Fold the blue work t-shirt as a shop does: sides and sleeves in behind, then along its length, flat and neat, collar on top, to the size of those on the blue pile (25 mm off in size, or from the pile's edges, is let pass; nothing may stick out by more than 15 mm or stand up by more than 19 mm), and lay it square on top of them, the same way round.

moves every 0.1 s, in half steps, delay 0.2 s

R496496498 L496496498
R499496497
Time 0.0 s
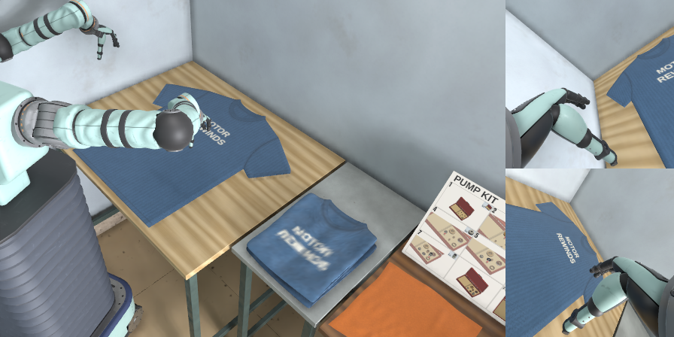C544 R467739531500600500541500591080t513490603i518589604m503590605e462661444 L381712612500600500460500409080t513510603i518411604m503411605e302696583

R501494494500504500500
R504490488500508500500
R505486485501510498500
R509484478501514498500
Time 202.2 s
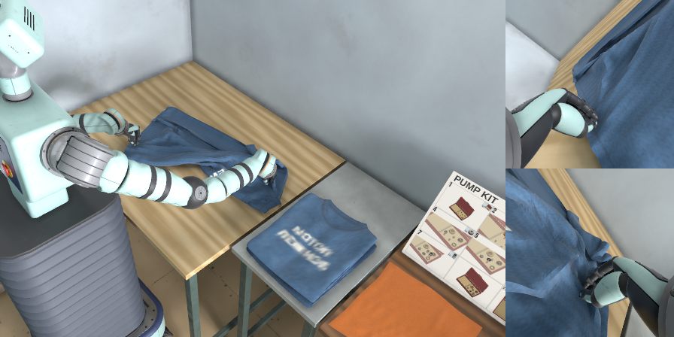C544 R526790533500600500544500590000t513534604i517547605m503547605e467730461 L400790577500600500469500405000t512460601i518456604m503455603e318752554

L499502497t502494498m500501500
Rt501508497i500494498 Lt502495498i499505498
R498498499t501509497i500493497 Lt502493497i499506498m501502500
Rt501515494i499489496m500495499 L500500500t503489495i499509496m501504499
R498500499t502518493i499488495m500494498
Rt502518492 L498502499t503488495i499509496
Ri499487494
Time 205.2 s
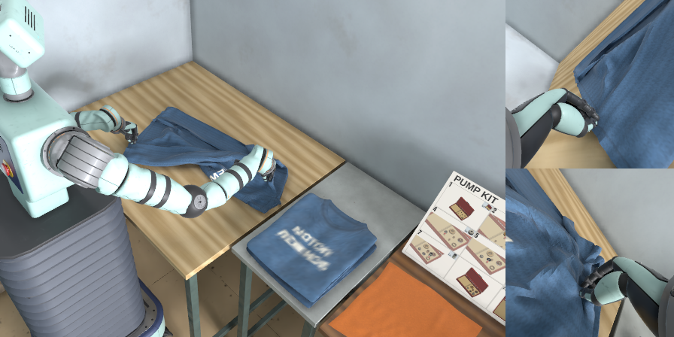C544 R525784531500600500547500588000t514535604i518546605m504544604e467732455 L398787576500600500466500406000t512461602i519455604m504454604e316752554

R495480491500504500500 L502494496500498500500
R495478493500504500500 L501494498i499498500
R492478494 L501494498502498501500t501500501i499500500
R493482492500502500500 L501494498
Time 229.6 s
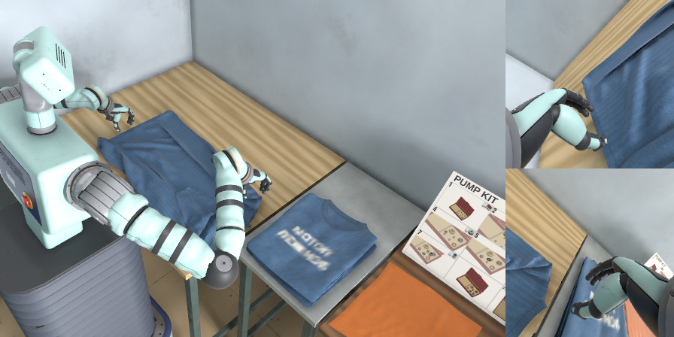C544 R512751483500600500585500553044t513511604i518568605m503568605e490726398 L390777588500600500440500420044t513489604i518432605m503432605e301736564

R499500502t500505500i500495500m500495500 L501498503t500494500i500505500m500505500
R498498504500502500500 L505498504
R495498506500504500500t500505500i500495500m500495500 L507498508
R489498513500508500500t500504500i500496500m500496500 L513498515500502500500t500496500i500504500m500505500
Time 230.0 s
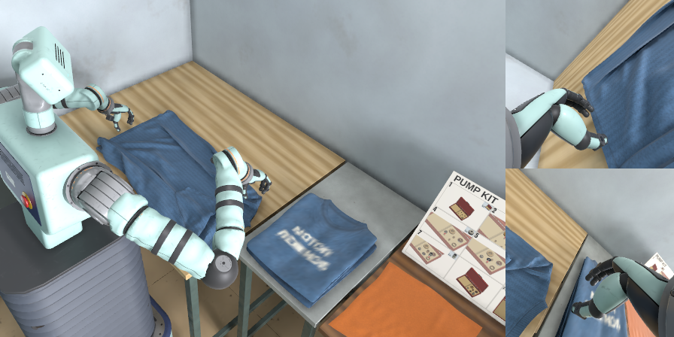C544 R512751483500600500585500552040t513513604i517566605m503566605e490726398 L391777588500600500440500420040t513487604i518434605m503434605e301736564

R487498518500510500500t500505500m500498500 L521496521t500499500i500501500m500501500
R484500523500512500500t500501500m500498500 L524498528t501493499i500505500m500502500
R482502527500516500500t500503500i500498500m500498500 L531498533501502498500t500501500i500500501m500499500
R481502531500518500500t499500500i501500500m500499500 L536496536501504498500t500493499i500505500m500503500
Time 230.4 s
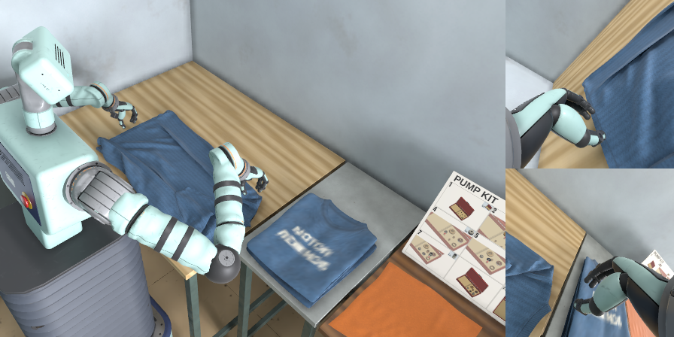C544 R510752486500600500588500547030t513518605i517561605m504561605e491727402 L394777592500600500440500420032t513483604i518438605m503439605e305737566

R477504533500520500500 L537496538502504501500t500501500i500501500m500502500
R476508535500522500500t500499500i500501500 L538496541502504501500t500495500i500505499
R475510537500524500500 L541496543501504498500t500502501i500499500
R475512537500526500500 L544496542501504498500
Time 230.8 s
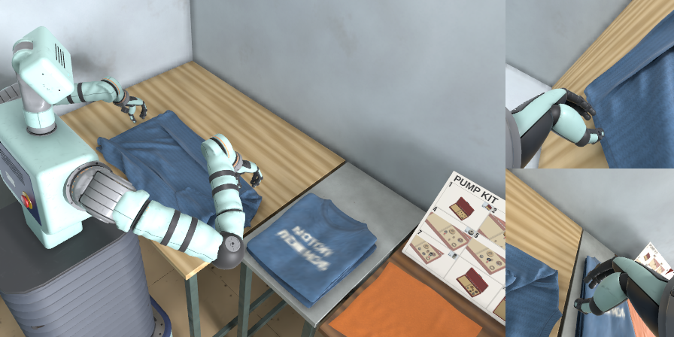C544 R506753494500600500594500533029t512518605i518560605m504560605e493728413 L403777601500600500438500422025t513479604i518442605m503441605e313738570

R476516535500526500500 L541496543500504500500
R476518535502526501500 L540496542501504498500
R478518536502526501500e505484558 L539496539503504499500t500501500
R480520532500526500500e509470558 L538496536503504499500
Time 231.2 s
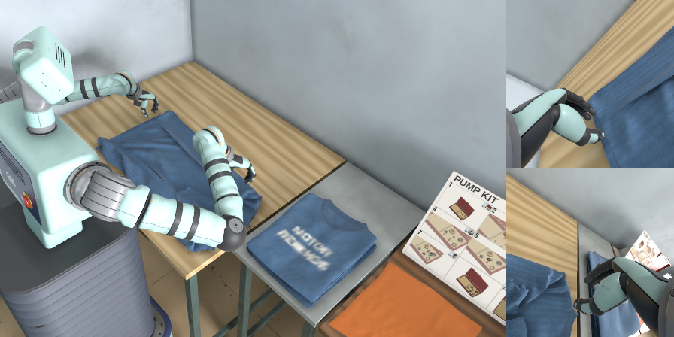C544 R500758503500600500599500511030t513518605i518561605m504560605e494730430 L413777613500600499435500424027t513480605i518441605m503441605e326738575

R480520528500526500500e507468555 L536496536501504498500
R477522529500524500500e513436560 L533496532500504500500
R472526531499518502500e519366574 L528498525502504501500
R481526520501514503500e505320585 L520502519503504499500
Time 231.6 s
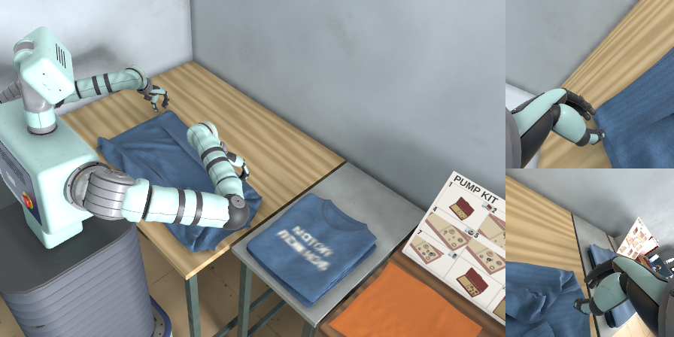C544 R495763511500600499600500491030t513518605i518561605m504560605e497719443 L422777621500600499432499426027t513481605i518441605m503441605e337737577

R492522507501514503500e474318594 L514504516
R498522504501516503500e440344604 L514512513501504498500
R502524505500518500500e422392604 L515520514502504496500
R501524507500516500500e429446585 L514524512504504497500
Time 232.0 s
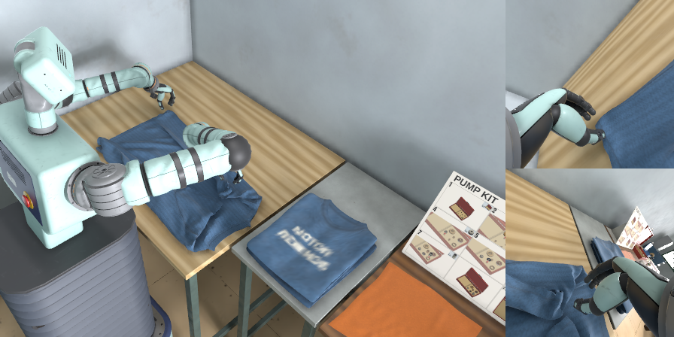C544 R492771515499600500598501480030t513518605i518561605m504560605e491682464 L426779625500600500430500428027t513481605i518441605m503441605e342737577

R498524508500512500500e448484561 L512524508503504499500
R497518505500508500500e469500536 L509516504
R497510501e486510520 L506508501
R496506498500502500500e496510509 L503502499
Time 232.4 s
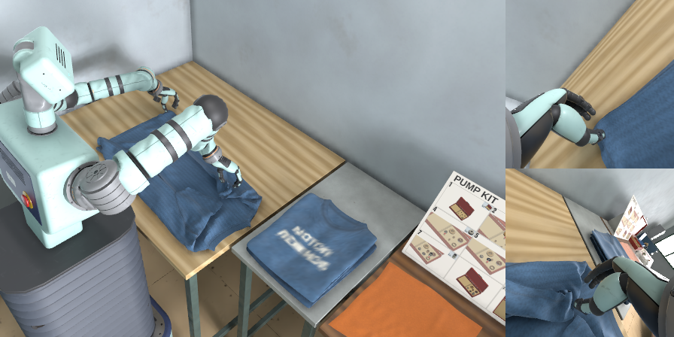C544 R492776517500600500596500471030t513518605i518561605m504560605e480674477 L429785628501600501428502430027t513481605i518441605m503441605e345738577

Re498506504
L499496497
hold
L500498496500502500500
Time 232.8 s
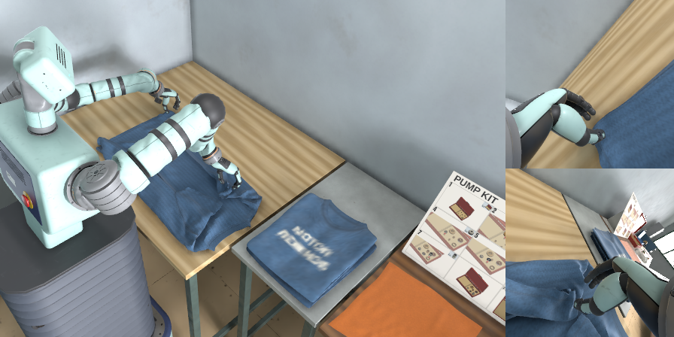C544 R492777517500600500595500469030t513518605i518561605m504560605e478675479 L429785628501600501428502430027t513481605i518441605m503441605e347738576

hold
L499496497
hold
hold
R501498494
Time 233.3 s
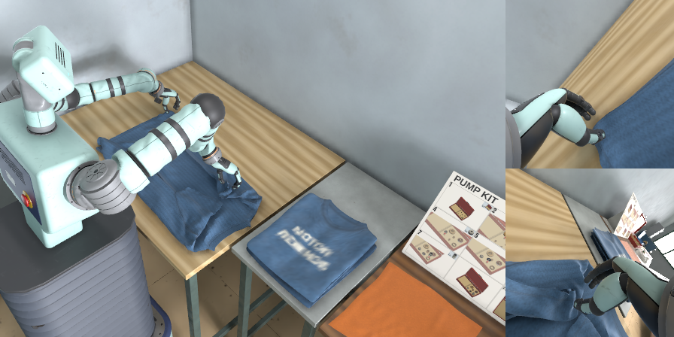C544 R492777517500600500595500469030t513518605i518561605m504560605e478675480 L429786628501600501428502431027t513481605i518441605m503441605e347738576

R503498495
hold
hold
hold
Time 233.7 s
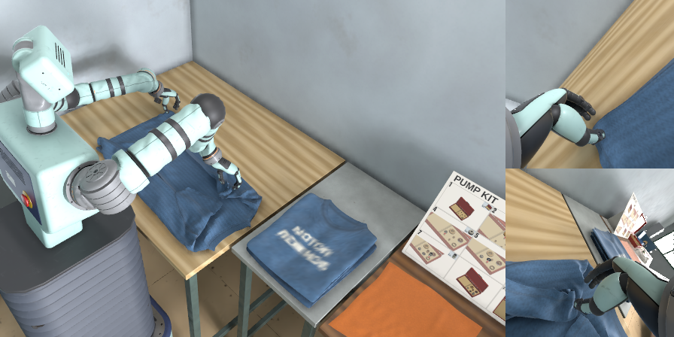C544 R492777517500600500595500469030t513518605i518561605m504560605e478675479 L429786628501600501428502431027t513481605i518441605m503441605e347738576

R499498497
R499500497 L499498497
R498504499
R498506499500498500500 L501500498
R498510499 L501502498
R498512499e496512509 L501504498
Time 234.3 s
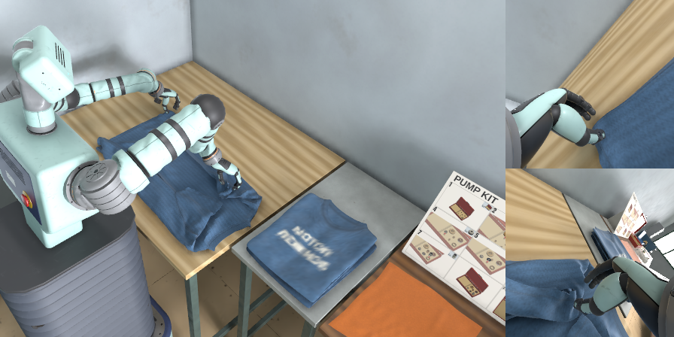C544 R492778517500600500595500469030t513518605i518561605m504560605e478676480 L429786628501600501428502431027t513481605i518441605m503441605e347738576

R498514499500498500500e496512507 L498504499500498500500
R498514499e500516504 L498504499
R498514499502498501500e496514507 L501504498
R497516496502496501500e496514509 L500506496
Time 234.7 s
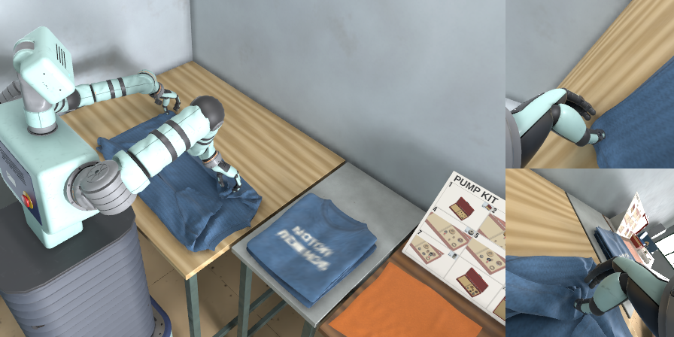C544 R492782518500600500596500471030t513518605i518561605m504560605e477679481 L429788629501600501428502430027t513481605i518441605m503441605e347739576

R499514497e496514507 L499502497
R501512498500500500500e496514507 L499502497
R499508497e494510508 L501502498
R499508497 L499502497
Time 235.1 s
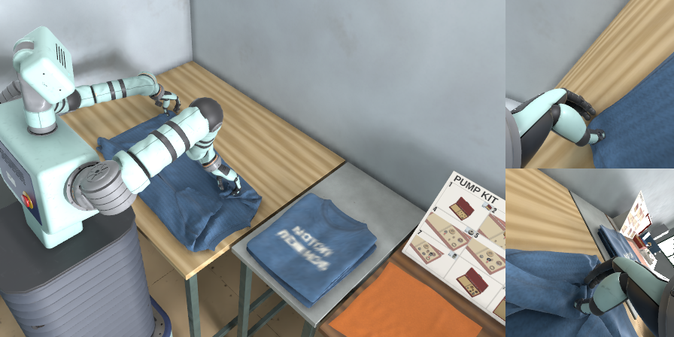C544 R492785518500600500596500472030t513518605i518561605m504560605e477680483 L429789629501600501428502430027t513481605i518441605m503441605e348740575

R501504498 L499500497
R500502496 Lt500499500
L499500497
hold
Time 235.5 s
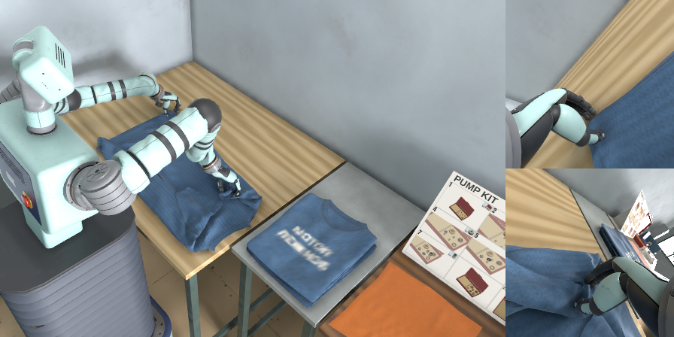C544 R492788517500600500596500472030t513518605i518561605m504560605e476682484 L429790629501600501428502430027t513481605i518441605m503441605e348740575

hold
Rt500504500i500499500m500499500 L499502497t500498500i500501500
R498498499t501511498i500494499m500497499 L497504496t501493499i500505499m500502500
Rt501518495i500489497m500494498 Lt500498500i500501500m500500501
Rt502520494i500487497m500493498 L497504496t501493498i500504499m500502499
Rm500494498 L497504496t500499500i500501500m500502500
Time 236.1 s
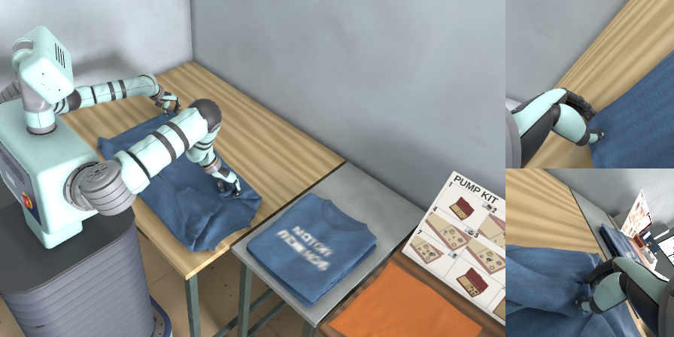C544 R491788517500600500596500472017t513527603i518556604m504557604e476682484 L429790628501600501428502430023t513478604i518444605m503442605e348740575

Ri500494499m500495500e496500505 L497502496t500498500i500501500m500501500
R498498499t500506499i499494499m500496500 L497502496t501493499i500504500m500503500
Rt500506498m500496500 L497502496t502486496i500509497m500505498
Rt500508497i499493498m500496499 L495502496t502482494i500512496m500507497
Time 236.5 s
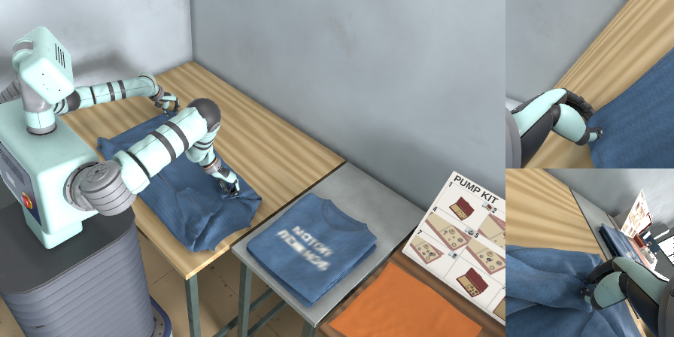C544 R491788517500600500596500472001t514536600i518550603m504552603e475682484 L429791628501600501428502430019t512476604i518444605m503443605e347740575

R498498499t501509497i500491497m500496499 Lm500506498
Rm500496499 L497498496
Li499506498
Rt501510496i500490497m500496499 L496498494t501492497m500502500
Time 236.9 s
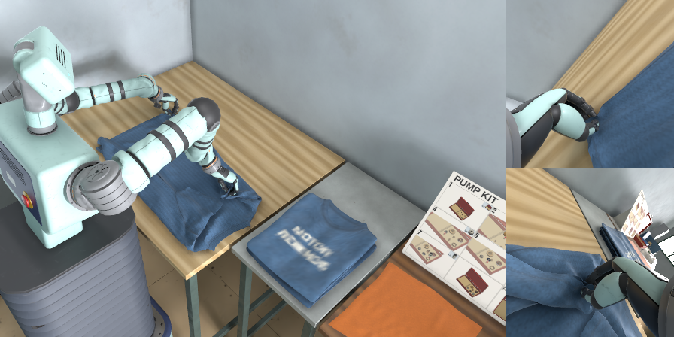C544 R491788518500600500596500472000t514537601i517549604m503549603e475682484 L428791628501600501428502430001t514464601i518452603m503450603e347741575

Li499507498m500502500
R498498499i499489496m500496499e493498505 L498496495t501491497i500508498m500502500
R498498499t501511495 L498498495m500502500
Rt501512495m501496499 L495498496t501490497i500509498m500502500
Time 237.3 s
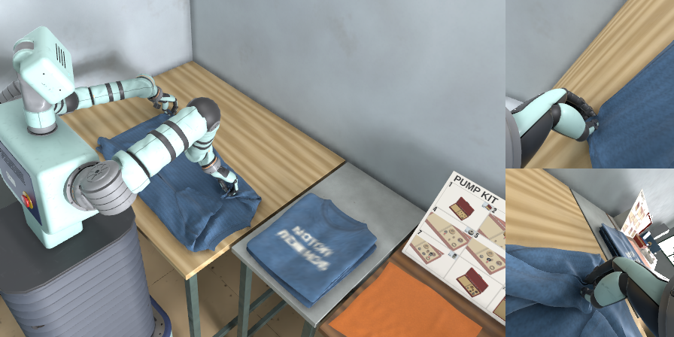C544 R491788518500600500596500472000t514537602i518549604m503547604e475682484 L428791627501600501429502430000t514464601i517451603m503452603e346741575

R499496497i499489496 Lt501490496i500510497m500503500
Rt501512495 Lt501490496i499511496
R499498497m500496498 Lt501489496m500503500
Li499512496m500503499
Lt501489495
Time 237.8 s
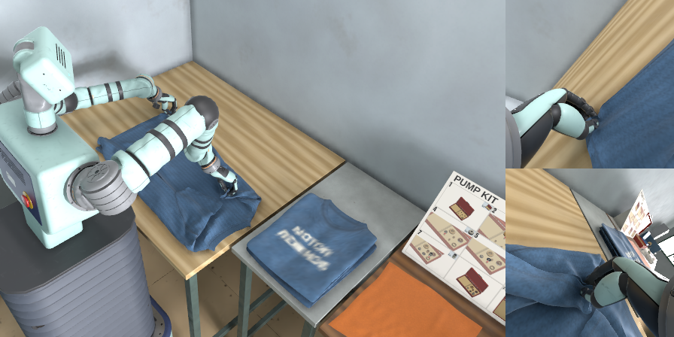C544 R491788518500600500596500472000t514536602i517549605m504547604e474681485 L427791627502600501429502430000t513463602i517451604m503454603e345741575

Lt501488495
Li499513495m501503499
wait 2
R500494500 L499498497m500504499
R502490501500498500500e511504492
R504484502500494500500e516500486 L499494497t501487494
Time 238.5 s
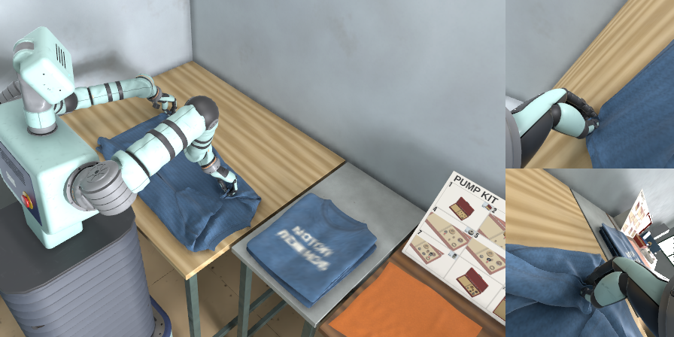C544 R491788518500600500596500472000t514536602i517549605m504547604e474681485 L427791627502600501429502430000t514463602i518452605m504455604e345741575

R506480505500494500500e518498482 L499490497i499513495
R508476506500492500500e521500479 L501488498503502499500
R508474506500492500500e521500479 L501486498
R507470508500492500500e515494483 L501486498t502486494i500514494
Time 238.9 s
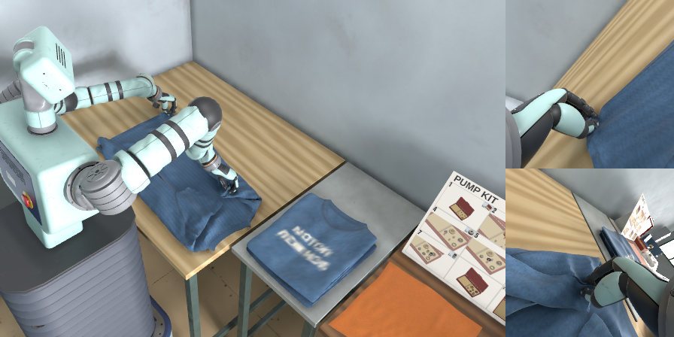C544 R492785519500600500597500475000t514536602i517549605m504547604e476680483 L427790627501600501428502430000t513463602i517452605m504455604e345741575

R509470509500490500500 L501484498
R508474506501492498500 L501486498
R506478505503494499500 L499488497
R505484504502496501500
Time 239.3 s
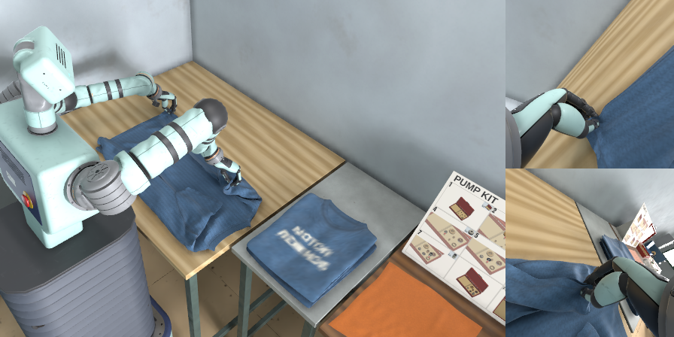C544 R494778521500600499599500483000t514536602i517549605m504547604e480677478 L428788627502600502428503431000t514463602i519452605m504456604e344740575

R502490501500496500500 L501494498
R501494498 L501494498
Lm500503498
hold
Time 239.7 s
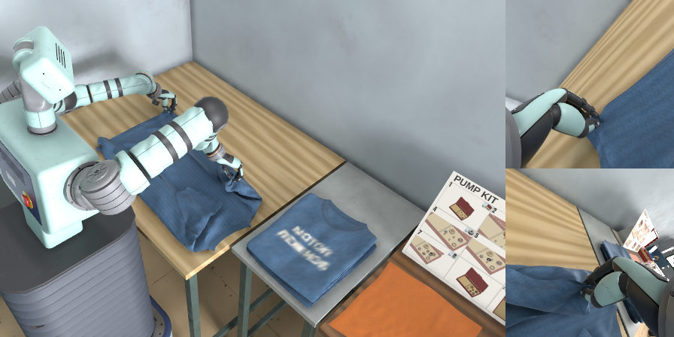C544 R495776523500600500599500486000t514536602i517549605m504547604e480676478 L428787627502600502428503431000t515463603i520452605m504456604e344740576

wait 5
R503496499 L502496496503500499500
R504494502501498498500
R506492505499496497500 L499496497
R511490510500494496500 L500494500501500498500
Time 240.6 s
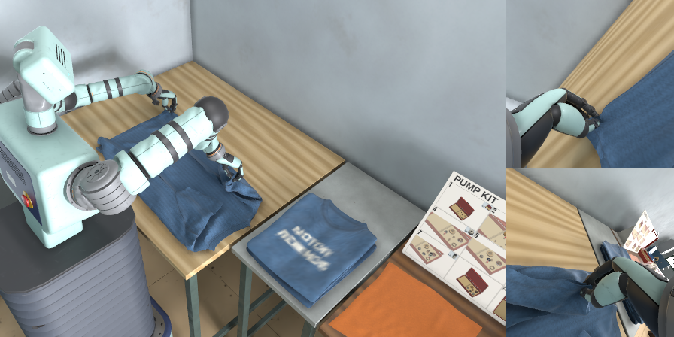C544 R495776523500600500599500486000t514536602i517549605m504547604e480676478 L428787627502600503428504431000t515463603i520452605m503456603e344740575

R515490514501492494500e505512498
R520488519502490492500e512520495 L500494500501500498500
R523486522501488489500e509518495 L500494500504500497500
R525486526501488489500 L502494501
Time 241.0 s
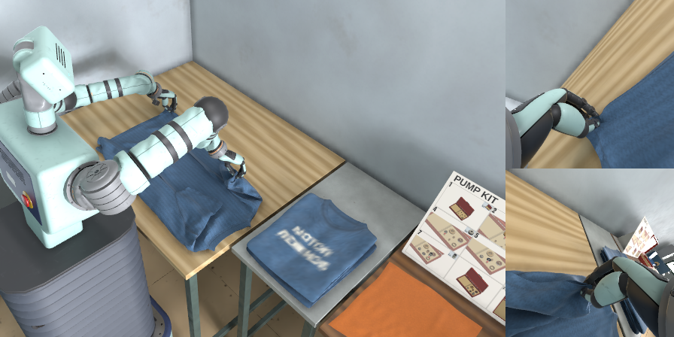C544 R497774526504600500599496491000t514536602i517549605m504547604e480677477 L428786627503600503428504431000t515463603i520452605m503456603e344740576

R529486528501486489500e504518500 L501494503502500496500
R530486530502484487500e508524497 L501496503502500496500
R533486532503482486500e506526501 L501494503504500497500
R535488533502480483500 L503494504504500495500
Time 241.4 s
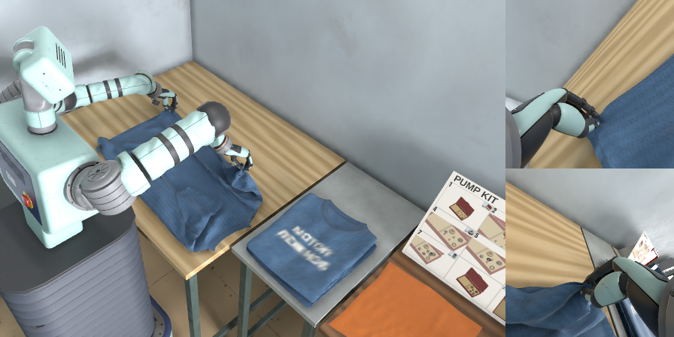C544 R504772532511599500599489500000t514537602i517549605m504547604e482680477 L428786628505600505428507431000t515463603i520452605m503456603e344740575

R535490533502480483500 L503494504504500495500
R535492533503480484500e504528500 L501496503504500497500
R535496533504480482500e508540497 L500496504504500497500
R536500531507480481500t501512495 L502496505504500495500
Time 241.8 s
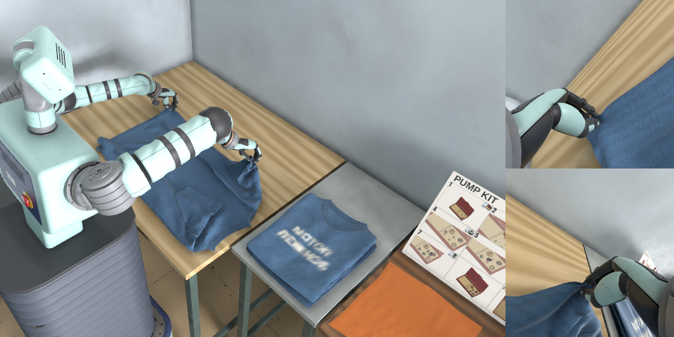C544 R513769541524597504596476516000t514537602i517549605m504546604e483686477 L429785630508599508428511431000t515463603i520452605m503456603e343740575

R536502531510482480500i500488496 L505496504504500495500
R534502530512482481500m500496499e501542503 L503496504504500495500
R534504530512482481500e504548497 L502496505504500495500
R533506528510482480500t501513494i499488495e499550502 L504498506504500495500
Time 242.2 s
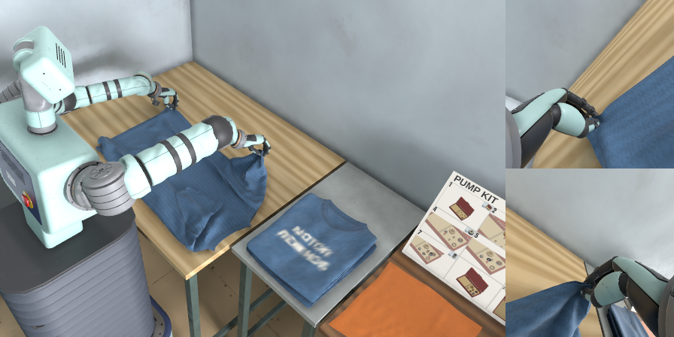C544 R520770548535593511589464527000t514537602i517549605m504546604e483691478 L430786631511599510429515432000t515463603i520452605m503456603e344741575

R531508527510482480500m500496498e496550500 L504498506504500497500
R531508524511484483500t501514494e494552499 L502496505504500497500
R526510520510484485500 L503498504504500497500
R524510519508484484500 L503498504504500497500
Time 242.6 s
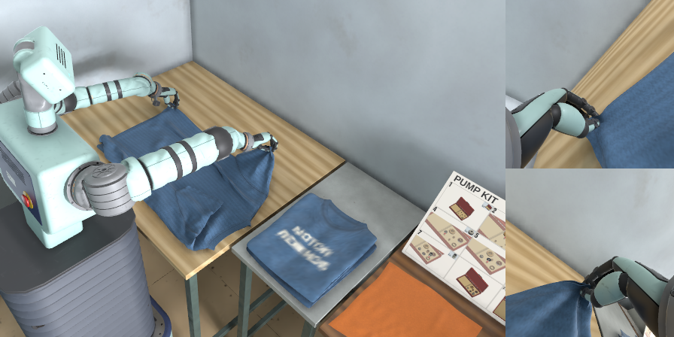C544 R529772556546585524578448536000t514536602i518548605m503545604e483704477 L431786634514598513429519432000t515463602i520452605m503456603e344741575

R522512518508486484500 L503498504504500497500
R520510514509488487500e482554505 L503498504504500497500
R517510511508490488500e480550504 L503498504504500497500
R513510509505490489500e476544508 L502496501
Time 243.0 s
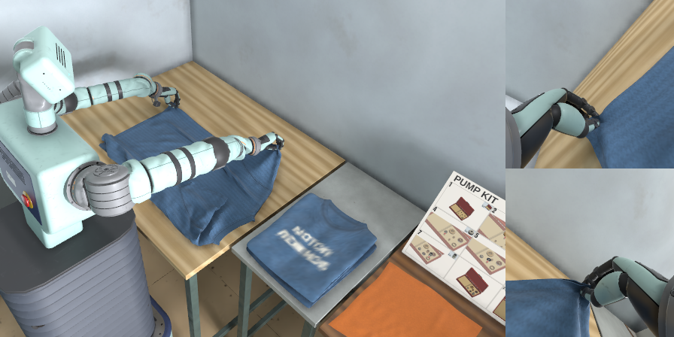C544 R535774561552579532568439540000t514537602i518548605m503545604e481710478 L431786635516598516430522433000t515463602i520452605m503456603e345741574

R510506507504492493500e476540508 L502496501501500498500
R507502504504494495500
R504500500504496495500 L500498500501500498500
R502500496502498496500
